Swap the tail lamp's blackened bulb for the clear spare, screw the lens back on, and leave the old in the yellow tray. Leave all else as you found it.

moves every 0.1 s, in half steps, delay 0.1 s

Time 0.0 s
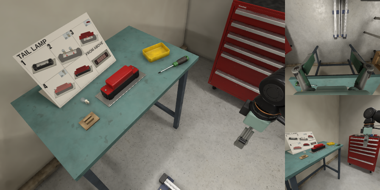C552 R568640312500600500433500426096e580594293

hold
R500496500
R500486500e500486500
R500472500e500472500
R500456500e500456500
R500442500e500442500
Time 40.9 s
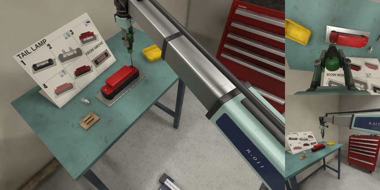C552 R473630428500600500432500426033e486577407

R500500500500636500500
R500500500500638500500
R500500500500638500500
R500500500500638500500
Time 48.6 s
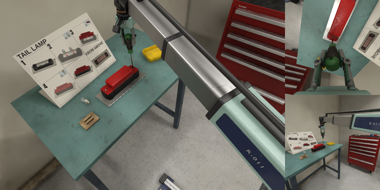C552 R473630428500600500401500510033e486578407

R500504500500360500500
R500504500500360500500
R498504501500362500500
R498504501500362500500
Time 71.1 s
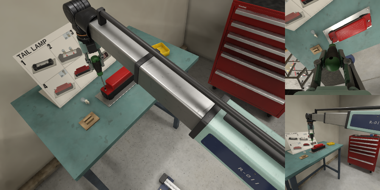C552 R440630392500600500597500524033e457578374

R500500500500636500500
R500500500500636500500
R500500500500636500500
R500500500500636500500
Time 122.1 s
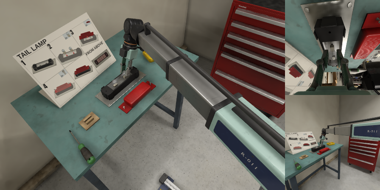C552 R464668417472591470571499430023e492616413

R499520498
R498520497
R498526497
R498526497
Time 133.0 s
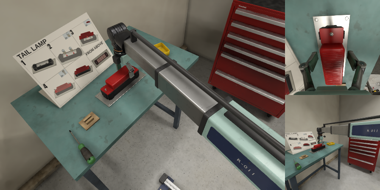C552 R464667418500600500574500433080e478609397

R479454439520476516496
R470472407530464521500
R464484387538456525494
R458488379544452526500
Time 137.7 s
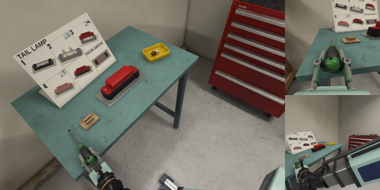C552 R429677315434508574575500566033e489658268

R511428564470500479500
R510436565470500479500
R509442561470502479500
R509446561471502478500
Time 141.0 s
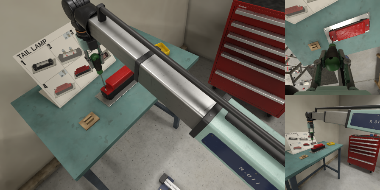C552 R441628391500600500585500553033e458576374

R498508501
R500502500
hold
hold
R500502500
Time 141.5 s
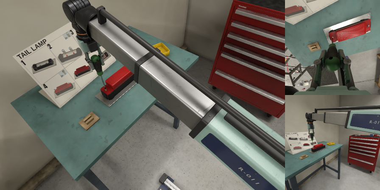C552 R441629391500600500585500553033e458576374

hold
R500506500
R500506500
R500508500
R500506500500508500500
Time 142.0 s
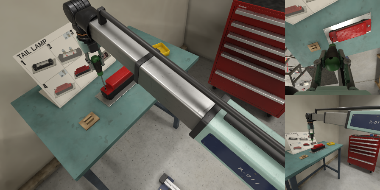C552 R441630391500600500585500553033e458577374

R502506499500546500500
R502506499499590498500
R500506500497624499500
R500506500497638499500
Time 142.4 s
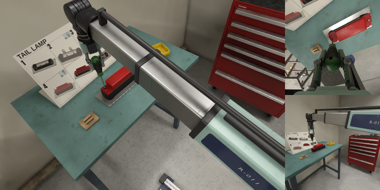C552 R441630391500600500597500524033e458578374

R500506500499642498500
R500506500499642498500
R500506500499642498500
R500506500499642498500
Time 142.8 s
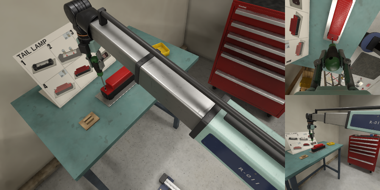C552 R441630391499600500583500445033e458578374

R500506500499642498500
R500506500499642498500
R501506502500642500500
R501506502500642500500
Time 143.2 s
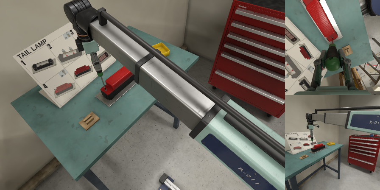C552 R441630392499600500515500401033e458578374

R501506502500642500500
R500506500499642498500
R500506500499642498500
R500506500499642498500
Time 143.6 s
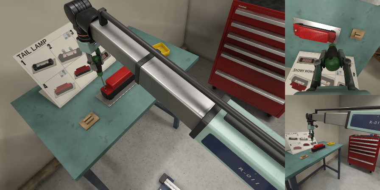C552 R441630392499600500436500423033e458578374

R501506502500642500500
R501506502500642500500
R501506502500642500500
R500506500499642498500
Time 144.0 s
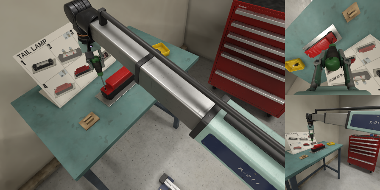C552 R441630392500600500400500496033e458578374

R500506500499642498500
R502506499500642500500
R502506499500642500500
R502506499500642500500
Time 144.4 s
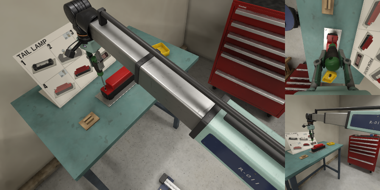C552 R441630392500600500430499571033e458578374

R500506500499642498500
R500506500499642498500
R500506500499642498500
R500506500499634498500
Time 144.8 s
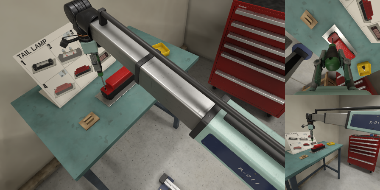C552 R441630392500600500506500600033e458578374

R500506500499596498500
hold
hold
hold
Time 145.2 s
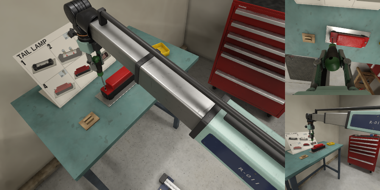C552 R441630392500600500555500584033e458578374

hold
R500500500
R500494500500494500500
R502494499500456500500
R502496499500412500500
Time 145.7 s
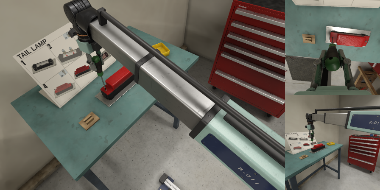C552 R441630392500600500553500585033e458577374

R500498500500378500500
R498500501500366500500
R500500500500364500500
R500500500500364500500
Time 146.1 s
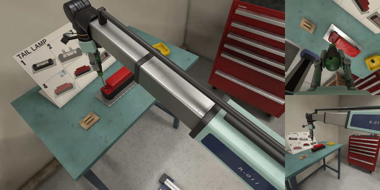C552 R441629392500600500487500599033e458577374

R501500502500364500500
R501500502500364500500
R500500500500364500500
R500500500500364500500
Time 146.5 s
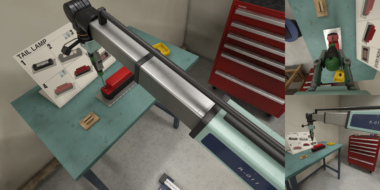C552 R441630392500600500419500559033e458577374

R500500500500362500500
R500500500500362500500
R500500500500362500500
R500498500500364500500
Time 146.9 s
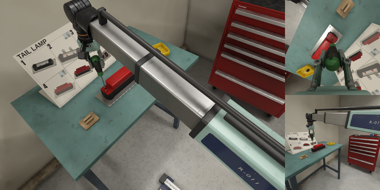C552 R441630392500600500402500482033e458577374

R500498500500364500500
R500500500500364500500
R499500498500362500500
R499500498500362500500
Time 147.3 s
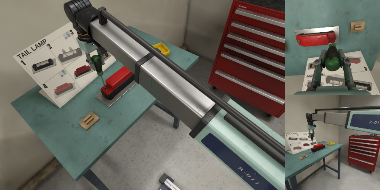C552 R441630392500600500445500416033e458577374

R499500498500362500500
R500500500500364500500
R500500500500364500500
R500500500500364500500
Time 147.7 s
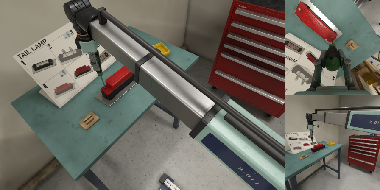C552 R441630392500600500524500403033e458577374

R500500500500362500500
R500500500500370500500
R500504500500408500500
R500506500500458500500
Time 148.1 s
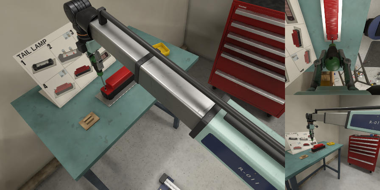C552 R441630392500600500586500448033e458577374

R500508500500530500500
R502506499500586500500
R500506500500622500500
R500504500499634498500
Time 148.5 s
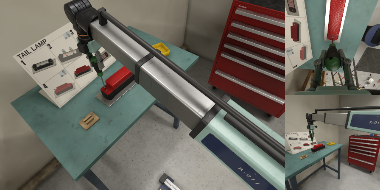C552 R441630391499600500575501434033e458578374

R500504500499638498500
R500504500499638498500
R500504500500640500500
R501504502500640500500
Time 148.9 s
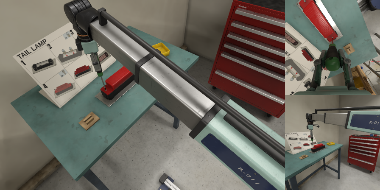C552 R440630392499600500505500400033e458578374

R501504502499640498500
R501504502499638498500
R501504502499638498500
R502504499500640500500
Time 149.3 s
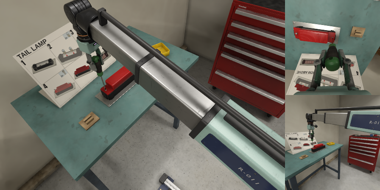C552 R440630392500600500431500428033e458578374

R502504499500640500500
R502504499500640500500
R500504500499638498500
R500504500499638498500
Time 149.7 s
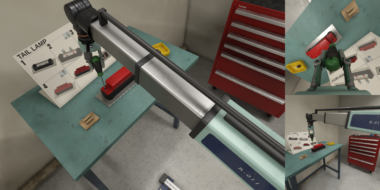C552 R441630392499600501400499501033e458578374

R500504500499640498500
R502504499500640500500
R502504499500640500500
R502504499500640500500
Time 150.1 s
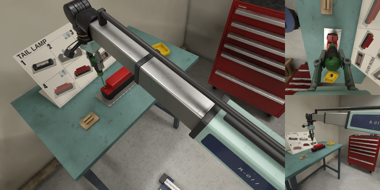C552 R441630392500600501432500574033e458578374

R500504500499640498500
R500504500499638498500
R500504500499638498500
R502504499500632500500
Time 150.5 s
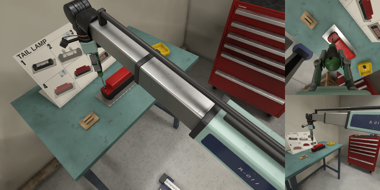C552 R441630391500600500517500599033e458578374

R502504499500594500500
R500504500500552500500
hold
hold
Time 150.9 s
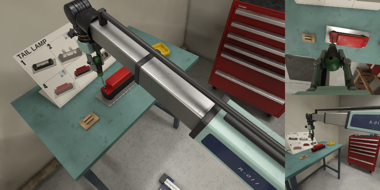C552 R441630391500600500555500584033e458578374

hold
R501498502
R501494502500492500500
R501494502500456500500
R500496500500412500500
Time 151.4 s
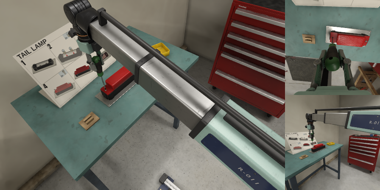C552 R441630392500600500553500585033e458577374

R500500500500380500500
R500500500500366500500
R500500500500364500500
R500498500500364500500
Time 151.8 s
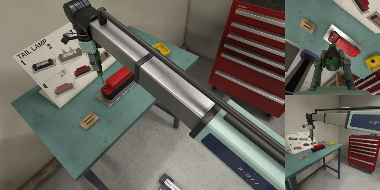C552 R441630392500600500478500597033e458577374

R500500500500364500500
R500500500500362500500
R500500500500362500500
R500500500500362500500
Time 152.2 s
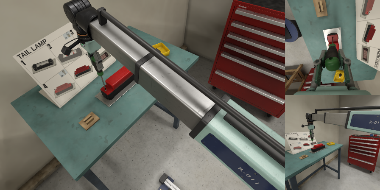C552 R441630392500600500419500559033e458577374

R500500500500364500500
R500500500500364500500
R500500500500364500500
R500498500500362500500
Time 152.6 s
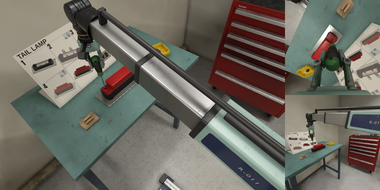C552 R441630392500600500402500482033e458577374

R500498500500362500500
R500498500500362500500
R500500500500364500500
R500500500500364500500
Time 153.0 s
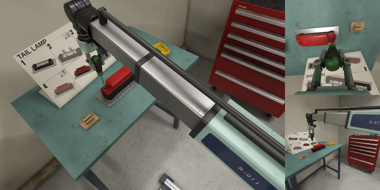C552 R441630392500600500446500416033e458577374

R499500498500364500500
R499500498500362500500
R499500498500362500500
R500500500500362500500
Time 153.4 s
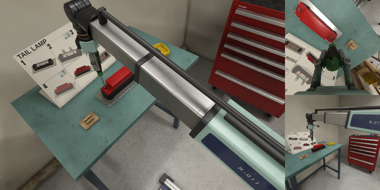C552 R441630392500600500524500403033e458577374

R500500500500364500500
R500500500500370500500
R500504500500408500500
R500508500500458500500
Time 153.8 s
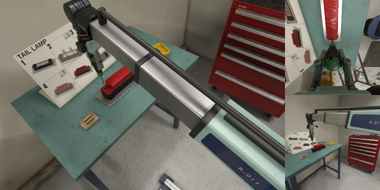C552 R441630391500600499586500448033e458577374

R500508500500530500500
R502506499500586500500
R500506500500622500500
R500504500500634500500
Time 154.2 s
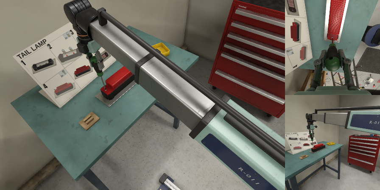C552 R441630391499600500575500434033e458578374

R501504502499638498500
R501504502499638498500
R501504502499640498500
R500504500500640500500
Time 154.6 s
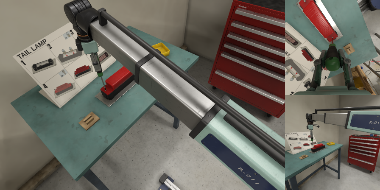C552 R440630392499600500505500400033e458578374

R500504500500640500500
R500504500500638500500
R501504502500638500500
R501504502500638500500
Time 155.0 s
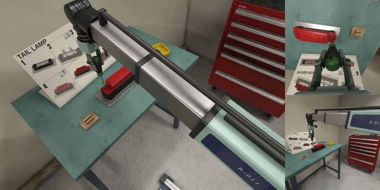C552 R441630392499600501431500428033e458578374

R501504502500640500500
R501504502499640498500
R500504500499640498500
R502504499500640500500
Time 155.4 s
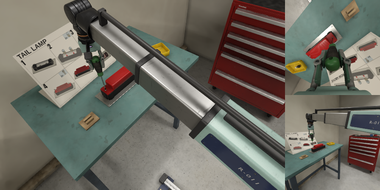C552 R441630392500600500400500501033e458578374

R502504499500638500500
R502504499500638500500
R500504500499638498500
R500504500499640498500
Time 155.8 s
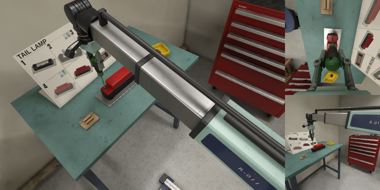C552 R441630392500600500432499573033e458578374

R500504500499640498500
R502504499500640500500
R502504499500640500500
R502504499500632500500
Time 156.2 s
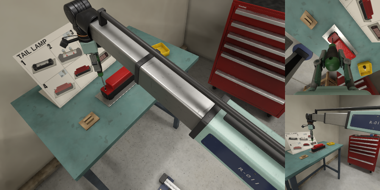C552 R441630392500600500507500600033e458578374

R500504500499594498500
R500504500499550498500
hold
hold
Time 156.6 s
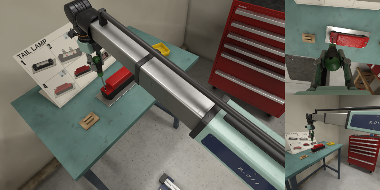C552 R441630391500600500555500584033e458578374

hold
R500498500
R500494500499494498500
R500494500499456498500
R502496499500412500500
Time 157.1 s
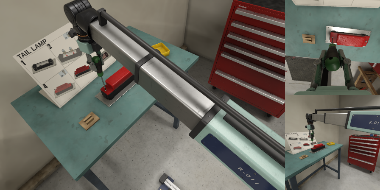C552 R441630391500600500553500585033e458578374

R501500502500378500500
R501500502500366500500
R501500502500364500500
R500500500500364500500
